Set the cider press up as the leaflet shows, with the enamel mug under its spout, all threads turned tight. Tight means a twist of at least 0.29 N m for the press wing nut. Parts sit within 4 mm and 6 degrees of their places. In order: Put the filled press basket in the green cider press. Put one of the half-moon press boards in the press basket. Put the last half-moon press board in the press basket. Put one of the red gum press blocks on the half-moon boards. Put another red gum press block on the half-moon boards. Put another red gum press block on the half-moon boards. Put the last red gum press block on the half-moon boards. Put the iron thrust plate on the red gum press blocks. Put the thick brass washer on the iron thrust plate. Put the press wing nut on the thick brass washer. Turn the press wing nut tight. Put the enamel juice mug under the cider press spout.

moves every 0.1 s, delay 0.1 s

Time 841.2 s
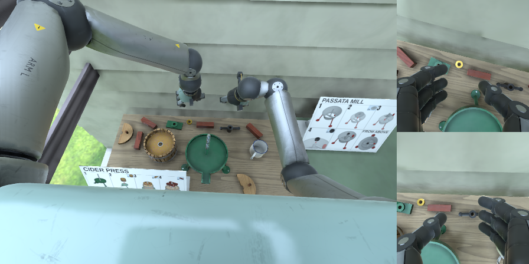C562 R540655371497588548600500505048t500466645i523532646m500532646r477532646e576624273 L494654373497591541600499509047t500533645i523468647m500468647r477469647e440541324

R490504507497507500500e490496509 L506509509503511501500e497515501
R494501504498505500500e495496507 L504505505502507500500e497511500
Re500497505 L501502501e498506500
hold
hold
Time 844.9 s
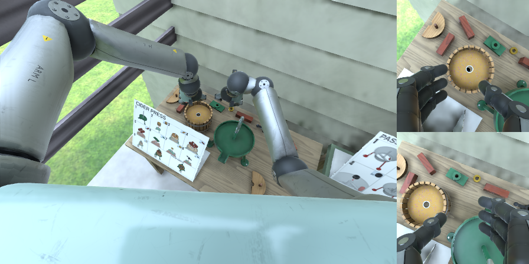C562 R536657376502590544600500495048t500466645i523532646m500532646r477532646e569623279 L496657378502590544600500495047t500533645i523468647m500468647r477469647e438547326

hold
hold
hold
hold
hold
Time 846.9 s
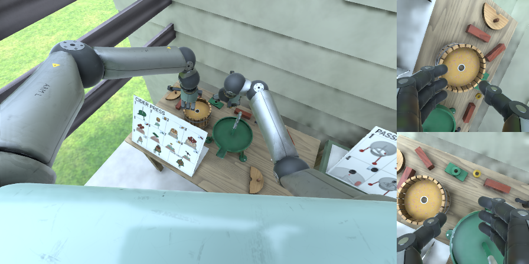C562 R534661377502590543600500495048t500466645i523532646m500532646r477532646e571623277 L493663380498594534510466594047t500533645i523468647m500468647r477468647e434566322

R496507504e502496505 L496506504498449484500
R495508504e501497506 L496506503498448484500
R495507504e500497506 L497505503499449484500
R495508505e500496506 L496505503499450484500
R494508505e499496506 L496506503500450485500
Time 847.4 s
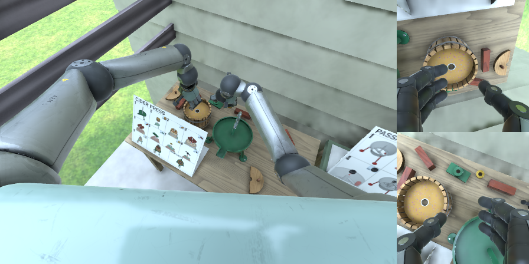C562 R532666380502590543600500495048t500466645i523532646m500532646r477532646e572622278 L491666383498596527420482558047t500533645i523468647m500468647r477468647e436575320

R495509505e498496506 L496506503500449485500
R494508505e497496506 L496506503500448485500
R495508505e496496506 L495506503500449485500
R494509505e495496506 L496507503500448485500
R494509505 L495506503500448485500
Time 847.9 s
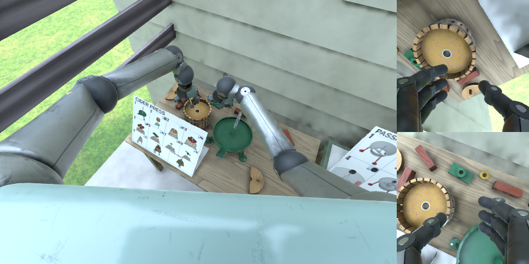C562 R529671384502590543600500495048t500466645i523532646m500532646r477532646e570620281 L489670385501597525406510467047t500533645i523468647m500468647r477468647e436584317

R494508505 L496506503501449485500
R495508505 L496506503502448485500
R495508504 L496506503502449484500
R496507504 L496506503502450484500
R496506504 L496506502502449484500
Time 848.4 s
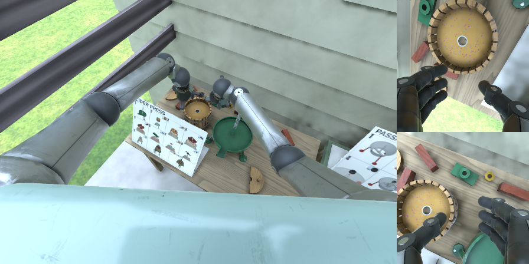C562 R526677387502590543600500495048t500466645i523532646m500532646r477532646e568618284 L487674388504596528481528406047t500533645i523468647m500468647r477468647e434594311

R496505503 L497506502502449483500
R497505502 L497507503503449483500
R497505502 L497506503503450483500e501520484
R497504502 L497506502503452482500e501519484
R497503502 L497506503504457484500
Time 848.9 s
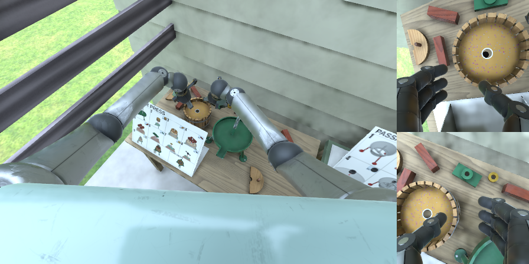C562 R524680389502590543600500495048t500466645i523532646m500532646r477532646e566617286 L485678390505594534573520435047t500533645i523468647m500468647r477468647e433606303

R498503502 L497506503504465487500e506519482
R499502501 L497506503504475490500e507517483
R499502500 L497506502503483494500e506512487
R499501500 L499503501503489497500
R499501501 L499502500502493498500
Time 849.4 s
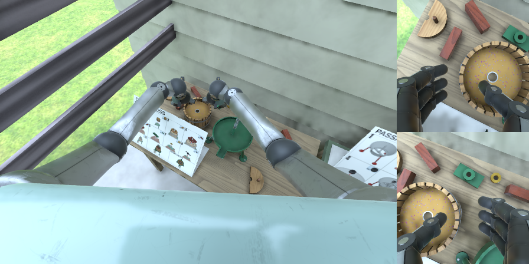C562 R523682391502590543600500495048t500466645i523532646m500532646r477532646e565616288 L483682393503591542599501489047t500533645i523468647m500468647r477468647e435616293

hold
L499500499501499500500
L500499499
hold
hold
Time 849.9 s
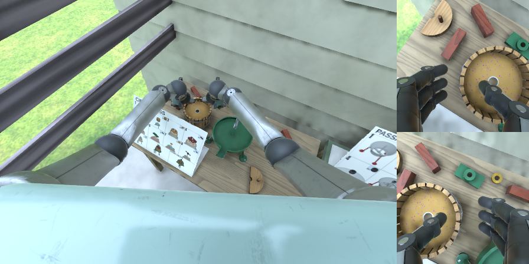C562 R522683391502590543600500495048t500466645i523532646m500532646r477532646e564615288 L482683393502590544600500495047t500533645i523468647m500468647r477468647e435617292

hold
R500499498
R501498497
L501498498
hold
R500499499
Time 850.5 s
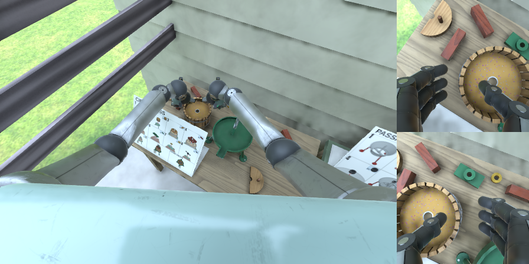C562 R523682391502590543600500495048t500466645i523532646m500532646r477532646e565616288 L483683393502590544600500495047t500533645i523468647m500468647r477468647e435617292

hold
R498503498 L499503499
R495511497 L498510500
R493518496 L498517500
R493521497501500500500 L498520499
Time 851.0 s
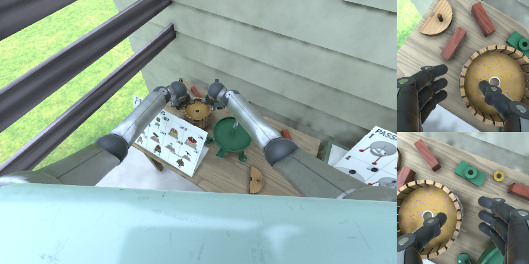C562 R521686390502590543600500495048t500466645i523532646m500532646r477532646e564615288 L482686393502590544600500495047t500533645i523468647m500468647r477468647e435617292

R496522497 L499520499
R498522497 L500520499
R500519498 L501518499
R501516499 L500515499
R500512499 L500510498
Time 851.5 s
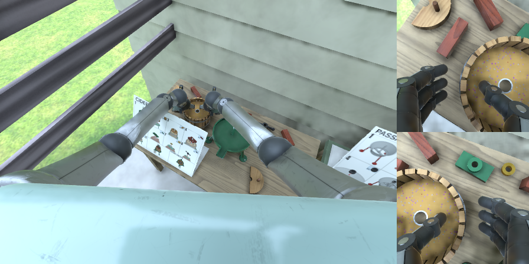C562 R519698390502590544600500495048t500466645i523532646m500532646r477532646e559615289 L482697394502590544600500495047t500533645i523468647m500468647r477468647e438616293

L500504498
hold
hold
R501499498
Rt500501501
hold
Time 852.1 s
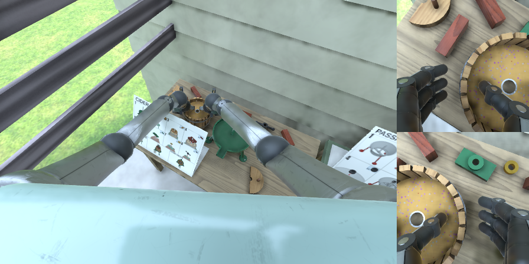C562 R519700390502590544600500495048t500466644i523532646m500532646r477532646e557614290 L482699393502590544600500495047t500533645i523468647m500468647r477468647e439616293

Rt500503500i500497500m500497500r500497500 Lt500496500i500503500m500503500r500503500
Rt500505500i500495500m500495500r500495500 Lt500495500i500505500m500505500r500505500
Rt500505500 Lt500495500i500505500m500505500r500505500
Rt500505500i500495500m500495500r500495500 Lt500495500i500505500m500505500r500505500
Rt500505500i500495500m500495500r500495500 Lt500495500i500505500m500505500r500505500
Rt500505500 Lt500495500i500505500m500505500r500505500
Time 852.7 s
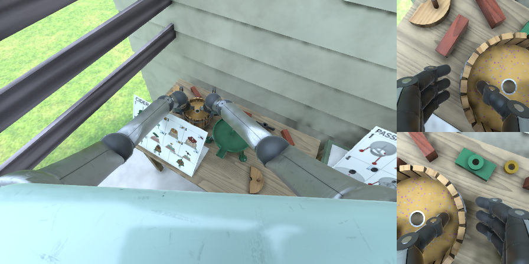C562 R519700390502590544600500495039t500470645i523527646m500527646r477527646e557614290 L482699394502590544600500495038t500529645i523474647m500474647r477474647e439616294

Rt500505500i500496500m500496500r500496500 Lt500495500i500505500m500505500r500505500
Rt500505500i500496500m500496500r500496500 Lt500495500i500505500m500505500r500505500
Rt500505500i500496500m500496500r500496500 Lt500495500i500505500m500505500r500505500
Rt500505500i500496500m500496500r500496500 Lt500495500i500505500m500505500r500505500
Rt500506500i500496500m500496500r500496500 Lt500495500i500505500m500505500r500505500
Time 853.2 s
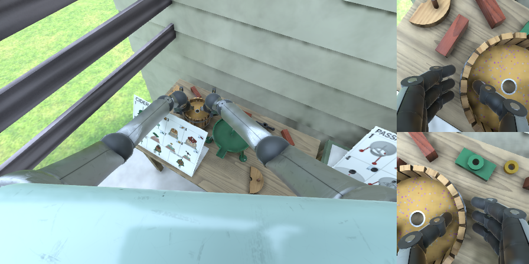C562 R519700390502590544600500495027t500475645i523521646m500521646r477521646e557614290 L482699394502590544600500495025t500524645i523481647m500481647r477481647e440616294

Ri500496500m500496500r500496500 Lt500495500i500505500m500505500r500505500
Rt500506499i500496500m500496500r500496500 Lt500494500i500505500m500505500r500505500
Rt500506499i500496500m500496500r500496500 Lt500494500i500505500m500505500r500505500
Rt500506500i500496500m500496500r500496500 Lt500494500i500505500m500505500r500505500
Ri500496500m500496500r500496500 Lt500494500i500505500m500505500r500505500
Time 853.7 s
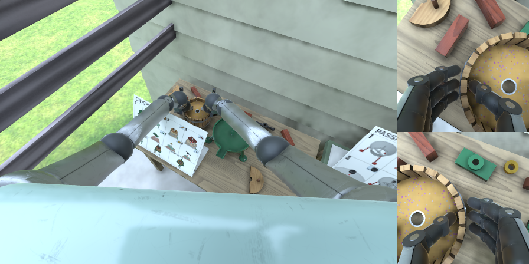C562 R519700390502590544600500495016t500482645i523515646m500515646r477515646e557614290 L482699394502590544600500495012t500517645i523488647m500488647r477488647e439616294

Rt500505500i500496500m500496500r500496500 Lt500494500i500505500m500501500r500505500
Rt500505500i500496500m500496500r500496500 Lt500499500i500505500r500501500
Rt500505500i500495500m500500501r500495500 Lt500491496i500504498m500506498r500504498
R501500499t500501500i500495500m500501500r500495500 Lt500483491i500508495m500511495r500509495
Rt500502499i500499500m500498499r500499500 L501500499500501500500t500476487i500511494m500514494r500512494
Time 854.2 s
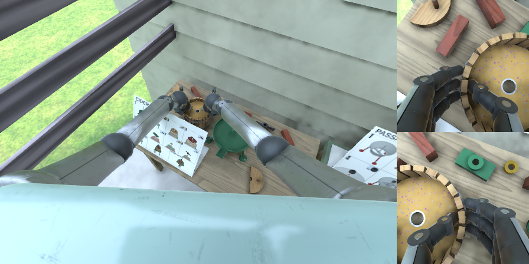C562 R519700390502590544600500495007t500487645i523510647m500512647r477510647e557614290 L482699394502590544600500495007t500514646i523492647m500490647r477491647e439616294

Rt500510496i500496498m500494498r500496498
Rt500519491i500492496m500490496r500492496 Li500511495r500512495
Rt500524487i500488494m500487494r500489494 Lt500480490i500510496m500512495r500510496
Rm500488495 Lt500485493i500508497m500510496r500508497
Rt500522488m500488495r500489495
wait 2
R501490499e504497503 L500490499t500481491i500510496m500512496r500510496
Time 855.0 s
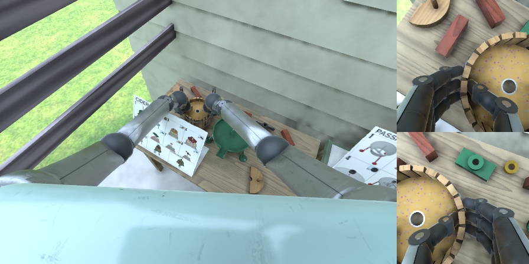C562 R519700390502590544600500495004t500489644i523508646m500510646r477508646e557614290 L482699394502590544600500495004t500512645i523492646m500491647r477492646e440616294

R501480499e509499501 L500479499t500479489i500511495m500513494r500511495
R500466500e511501499 L500465500t500478488r500512495
R500457499e511501499 L500457500r500511495
R500452498 L500452499e495496503
R500452501 L500452501e501497503
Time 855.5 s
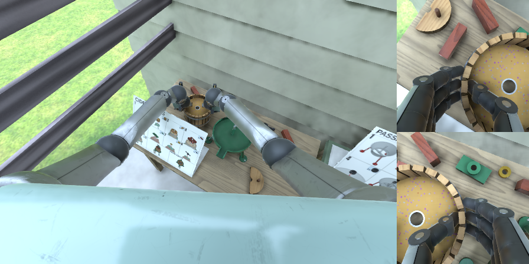C562 R519690389502590544600500495004t500489644i523508646m500510646r477508646e563615287 L482688392502590543600500494004t500513645i523493646m500491647r477493646e436617291

R499454505 L500454506e508498504
R500457509 L500457510e512496508
R500457514 L501456514
R500458516 L501458517
R501461517 L501460518
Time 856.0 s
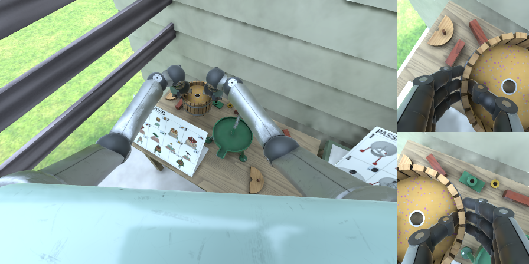C562 R519667393502590544600500495004t500489644i523508646m500510646r477508646e562613290 L482666397503590543600500495004t500513645i523493646m500491647r477493646e439616293

R501462517 L501462518
R501469513 L501469514
R500477509 L501477509
R500487503 L501486503
hold
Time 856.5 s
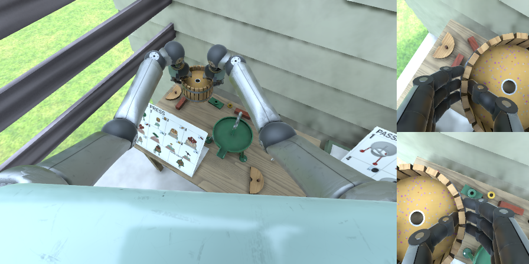C562 R520651402502590544600500495004t500489644i523509646m500510646r477508646e558606296 L482650406503590543600500494004t500512645i523493646m500491647r477492646e444608301

R500496497
hold
B499500500
B492496500
B479489500
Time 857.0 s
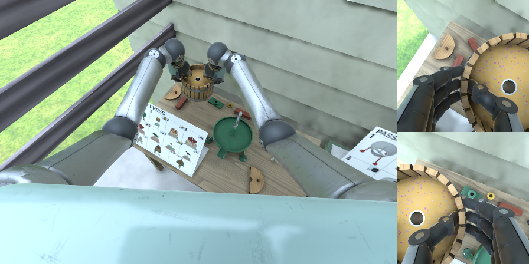C562 R520650403502590544600500495004t500489644i523509646m500510646r477508646e558606297 L482649406503590543600500494004t500512645i523493646m500491647r477492646e445608301

B466482500
B457477499
B454475499
B456477500
B465482500
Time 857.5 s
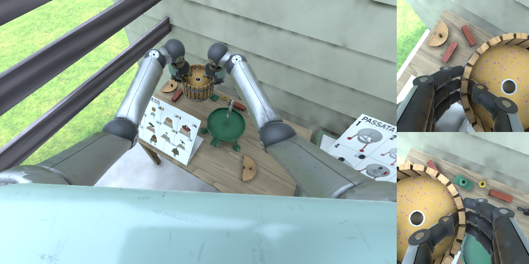C562 R520650402503590544600500495004t500489644i523509646m500510646r477508646e558606296 L483648406503590544600500494004t500512645i523493646m500491647r477492646e445608301

B478489500
hold
hold
hold
hold
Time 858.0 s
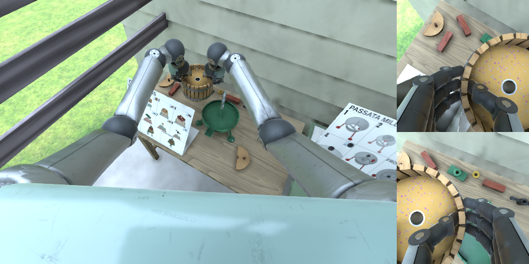C562 R520651404502590544600500495004t500489644i523509646m500510646r477507646e557605298 L482649408502590543600500494004t500512645i523493646m500491647r477492646e444607303

hold
hold
Rt500521489i500487494m500487495r500490496
hold
hold
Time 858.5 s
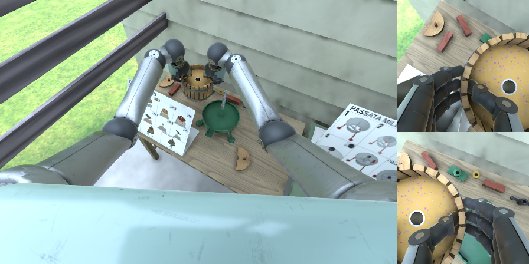C562 R520650403502590544600500495004t500489644i523509646m500510646r477508646e557606298 L482649407503590543600500494004t500512645i523493646m500491647r477492646e444608302

hold
R507489496 L506489496
R515481494 L514481494
R523474494 L523474495
R527472495 L527471496
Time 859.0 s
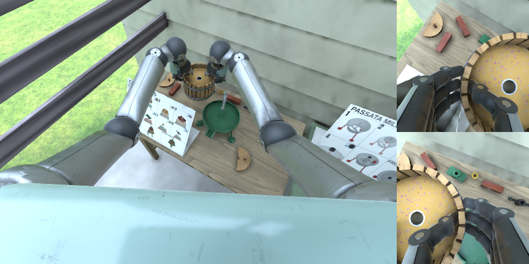C562 R523647402502590544600500495004t500488645i523508646m500510647r477507646e559607296 L485646406503590543600500494004t500512645i523493646m500491647r477492646e447607301

R524475497 L523474497
R516482497 L516481497
R507489497 L507489497
R501494497
hold
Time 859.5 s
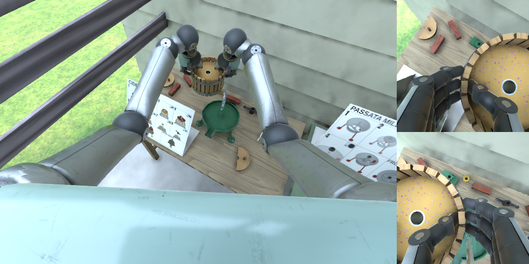C562 R533638402502590544600500495004t500488645i523508646m500510647r477507646e559608295 L495637405502590543600500494004t500512645i523493646m500491647r477492646e453604304

hold
R501488496 L501487496
R503478495 L503478495
R504468494 L504468494
R505464492 L505463492
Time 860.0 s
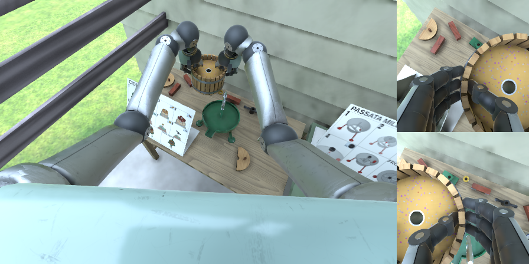C562 R533634401502590544600500495004t500488645i523508646m500510647r477507646e558607295 L496633405503590543600500494004t500512645i523493646m500491647r477492646e455603303

R507462489499500500500 L507461490500500501500
R509466486 L509466486
R513476480 L514477480
R518489474 L519489474
R520496470e491513486 L521495471
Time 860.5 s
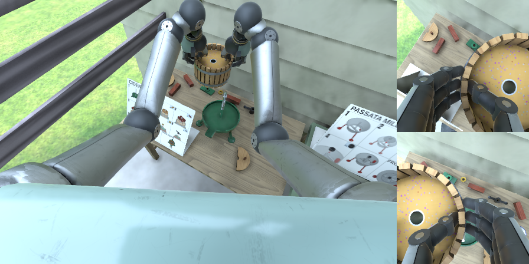C562 R538618396502590543600500495004t500488645i523508646m500510647r477507646e552607295 L500617399502590543600500494004t500512645i523493646m500491647r477492646e463602303

R520497470e490512486 L521496471
R520498471 L520498471
R519499472 L520499471
R517500474e500513484 L518499474e503508491
R514501478e505513485 L515501479e499507493
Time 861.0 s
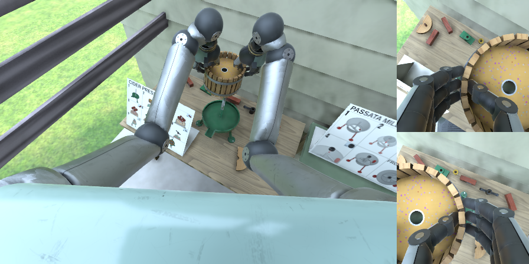C562 R549618381502590544600500494004t500488645i523509646m500510647r477507646e546615286 L511617385502590543600501494004t500512645i523493646m500491647r477492646e468608296

R507504487 L508505487
R502507494 L503508494
R498508498 L499508498
R498507499 L499507498
R498506498 L499505497
